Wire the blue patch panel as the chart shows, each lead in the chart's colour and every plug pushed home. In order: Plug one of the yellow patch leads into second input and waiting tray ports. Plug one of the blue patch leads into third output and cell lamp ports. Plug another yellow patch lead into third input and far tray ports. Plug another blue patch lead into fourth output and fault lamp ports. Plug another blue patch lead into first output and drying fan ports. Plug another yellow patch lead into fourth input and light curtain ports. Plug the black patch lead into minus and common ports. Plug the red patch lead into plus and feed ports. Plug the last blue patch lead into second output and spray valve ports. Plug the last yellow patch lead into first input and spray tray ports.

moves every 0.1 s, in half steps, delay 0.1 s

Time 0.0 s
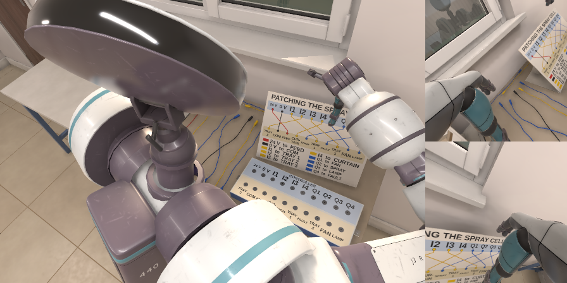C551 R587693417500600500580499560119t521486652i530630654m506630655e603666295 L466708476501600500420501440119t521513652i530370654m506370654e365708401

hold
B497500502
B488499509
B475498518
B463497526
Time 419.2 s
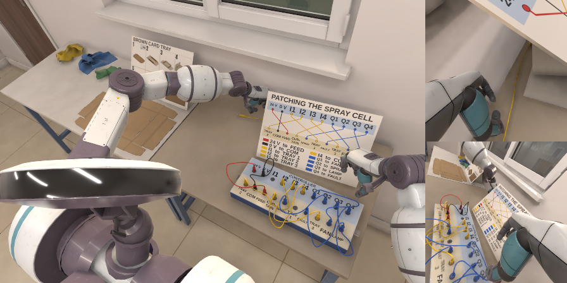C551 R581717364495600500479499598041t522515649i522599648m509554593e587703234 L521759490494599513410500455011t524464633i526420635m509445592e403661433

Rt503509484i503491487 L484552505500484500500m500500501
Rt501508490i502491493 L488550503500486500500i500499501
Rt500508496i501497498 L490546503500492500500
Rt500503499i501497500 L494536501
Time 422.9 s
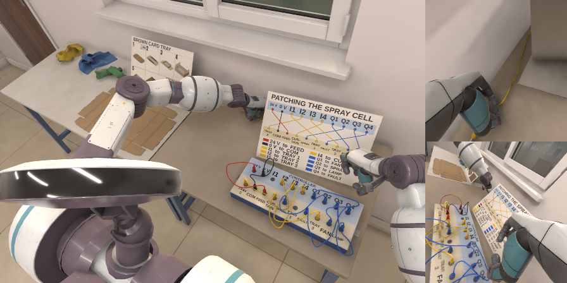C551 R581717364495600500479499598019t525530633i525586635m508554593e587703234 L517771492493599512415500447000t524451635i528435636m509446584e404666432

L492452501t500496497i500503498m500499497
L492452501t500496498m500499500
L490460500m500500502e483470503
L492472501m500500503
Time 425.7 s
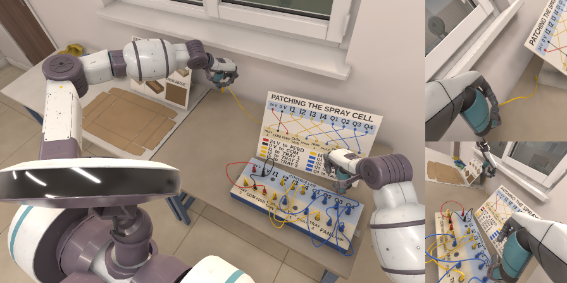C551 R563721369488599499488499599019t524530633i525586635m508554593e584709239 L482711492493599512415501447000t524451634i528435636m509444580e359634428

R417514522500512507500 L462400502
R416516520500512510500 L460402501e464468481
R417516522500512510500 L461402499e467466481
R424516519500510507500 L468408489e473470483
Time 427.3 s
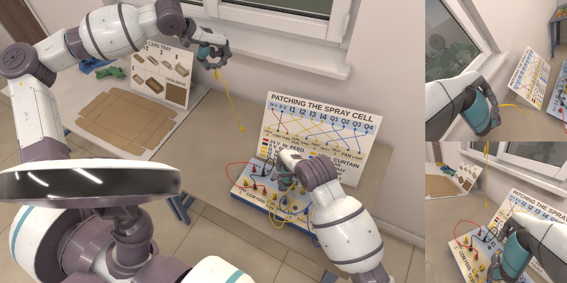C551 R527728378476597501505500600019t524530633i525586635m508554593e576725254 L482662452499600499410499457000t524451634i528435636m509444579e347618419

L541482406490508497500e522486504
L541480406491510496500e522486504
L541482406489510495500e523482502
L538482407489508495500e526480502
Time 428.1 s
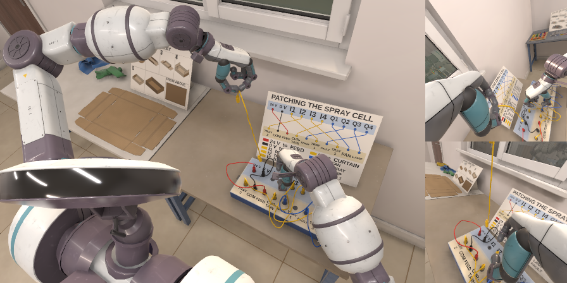C551 R527728378476597501505500600019t524530633i525586635m508554593e576725254 L501653407504599484405499469000t524451634i528435636m509444579e360609421

L533486425491506496500e532482501
L526486437494504495500e527486500
L520490448494504498500e526490502
L516492465494504498500i501504498e517490500
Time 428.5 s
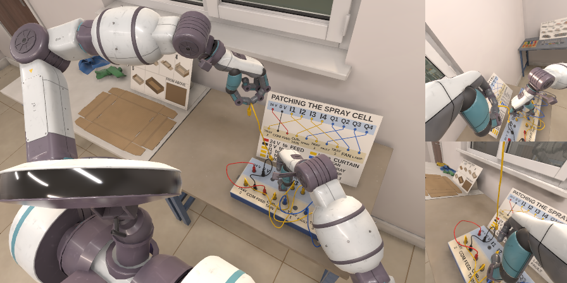C551 R527728378476597501505500600019t524530633i525586635m508554593e576725254 L507650392506598479404500473000t524451634i528435636m509444579e366605421

L511496478t500496497i500503498m500500501e510494500
L504498491t500496498m500501503
Lm500501504
Lm500501504
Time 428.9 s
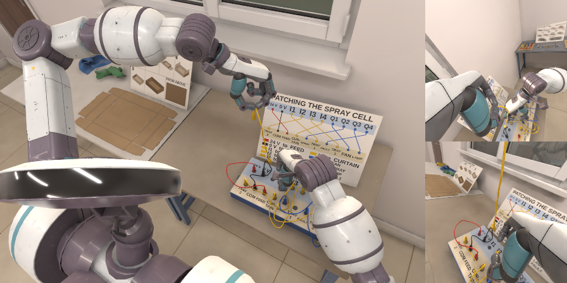C551 R527728378476597501505500600019t524530633i525586635m508554593e576725254 L509650387506597477403500474000t524452634i528434636m509445580e368604421

Lm500500503
hold
hold
Lm500500501
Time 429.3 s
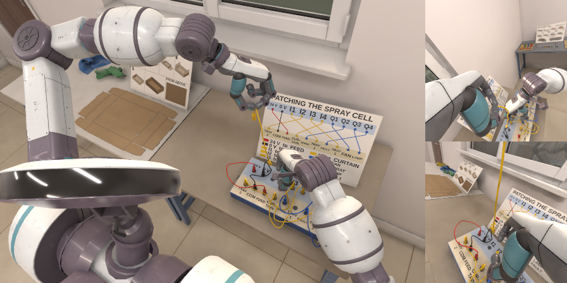C551 R527728378476597501505500600019t524530633i525586635m508554593e576725254 L509650387506597477403500474000t524452634i528434636m509445584e368604421

hold
hold
hold
hold
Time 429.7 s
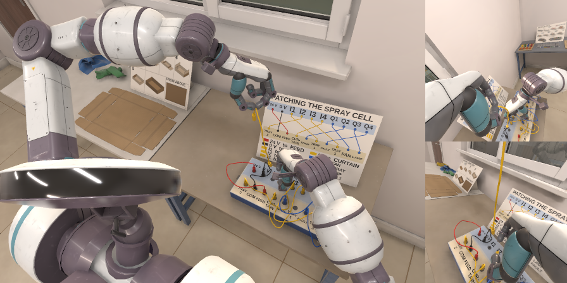C551 R527728378476597501505500600019t524530633i525586635m508554593e576725254 L509650387506597477403500474000t524452634i528434636m509446585e368604421

hold
hold
hold
hold
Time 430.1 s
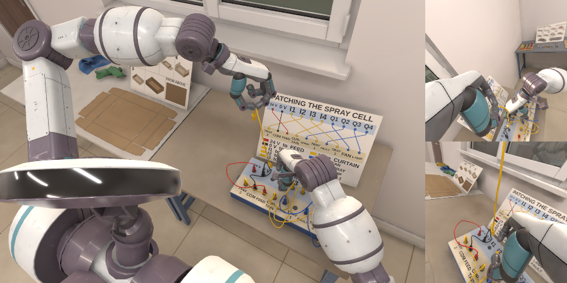C551 R527728378476597501505500600019t524530633i525586635m508554593e576725254 L509650387506597477403500474000t524452634i528434636m509445585e368604421

hold
hold
hold
hold
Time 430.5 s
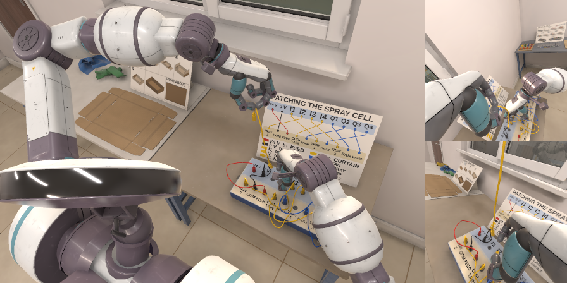C551 R527728378476597501505500600019t524530633i525586635m508554593e576725254 L509650387506597477403500474000t524452634i528434636m509445585e368604421

hold
hold
hold
hold
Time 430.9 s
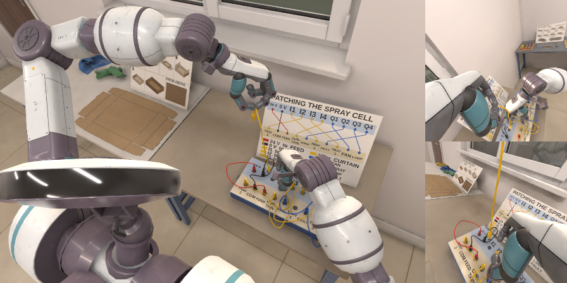C551 R527728378476597501505500600019t525530633i525586635m508554593e576725254 L509650387506597477403500474000t524452634i528434636m509445585e368604421

hold
hold
hold
hold
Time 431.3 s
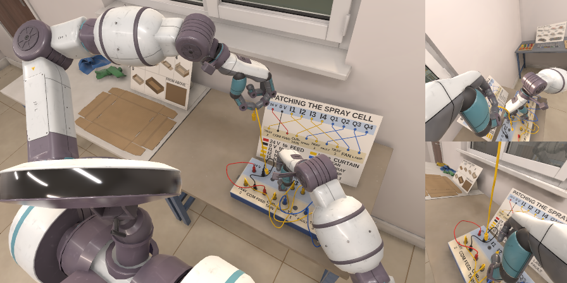C551 R527728378476597501505500600019t524530633i525586635m508554593e576725254 L509650387506597477403500474000t524452634i528434636m509445585e368604421

hold
hold
hold
hold
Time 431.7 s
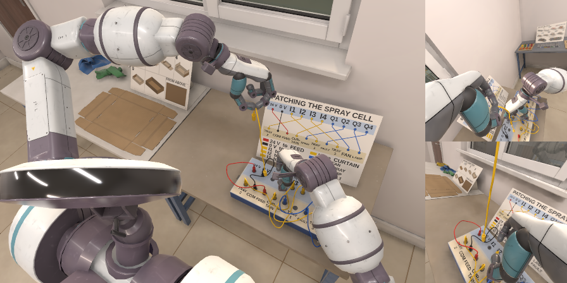C551 R527728378476597501505500600019t524530633i525586635m508554593e576725254 L509650387506597477403500474000t524452634i528434636m509445585e368604421

hold
hold
hold
hold
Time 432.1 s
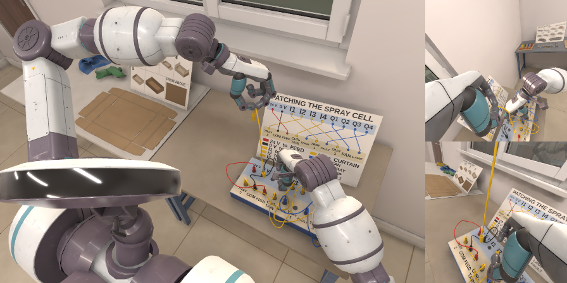C551 R527728378476597501505500600019t524530633i525586635m508554593e576725254 L509650387506597477403500474000t524452634i528434636m509445585e368604421

hold
hold
hold
hold
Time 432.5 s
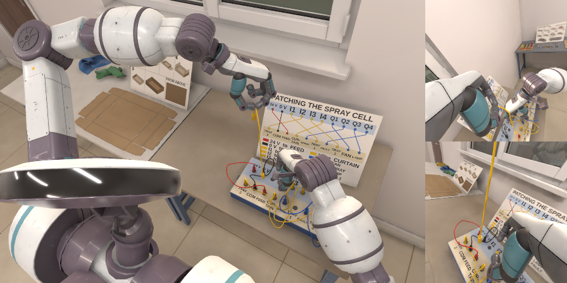C551 R527728378476597501505500600019t524530633i525586635m508554593e576725254 L509650387506597477403500474000t524452634i528434636m509445585e368604421

hold
hold
hold
hold
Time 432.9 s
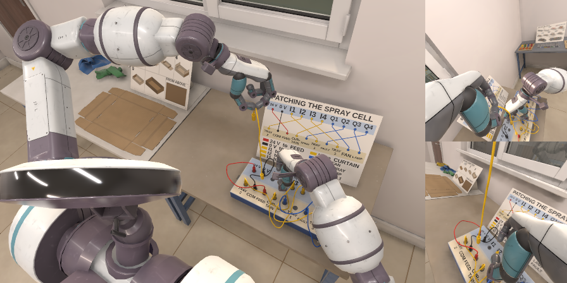C551 R527728378476597501505500600019t524530633i525586635m508554593e576725254 L509650387506597477403500474000t524452634i528434636m509445585e368604421

hold
hold
hold
hold
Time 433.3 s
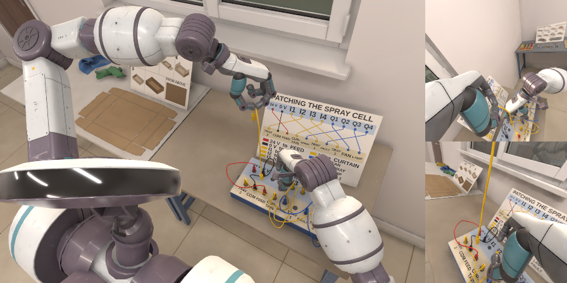C551 R527728378476597501505500600019t524530633i525586635m508554593e576725254 L509650387506597477403500474000t524452634i528434636m509445585e368604421

hold
hold
hold
hold
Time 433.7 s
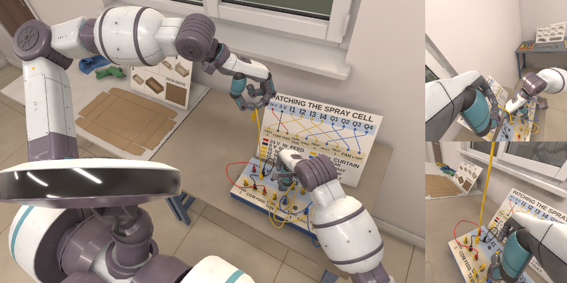C551 R527728378476597501505500600019t524530633i525586635m508554593e576725254 L509650387506597477403500474000t524452634i528434636m509445585e368604421

hold
R496502505
R489502509
R479502515
R471502516
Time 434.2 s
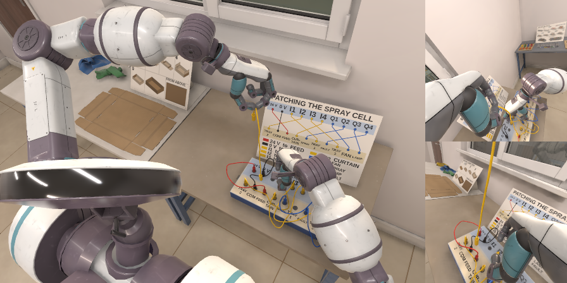C551 R526728379476597501505500600019t524530633i525586635m508554593e576725255 L509650387506597477403500474000t524452634i528434636m509445585e368604421

R465504514
R467502511
R474500506
R484498501
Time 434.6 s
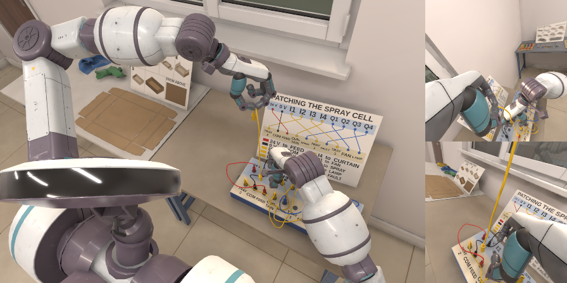C551 R519728382476597501505500600019t525530633i525586635m508554593e573728262 L509650387506597477403500474000t524452634i528434636m509445585e368604421

R493500500
hold
hold
R493500500t499503500i500497500
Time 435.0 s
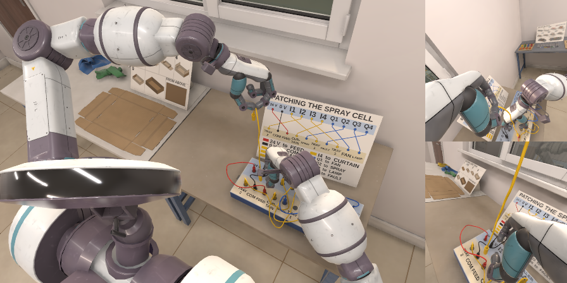C551 R518728382476597501505500600019t524530633i525586635m508554593e573729263 L509650387506597477403500474000t524452634i528434636m509445585e368604421

R486500499t500505500i501495500
R478500499
R474500501i500495500
R477498501i500496500
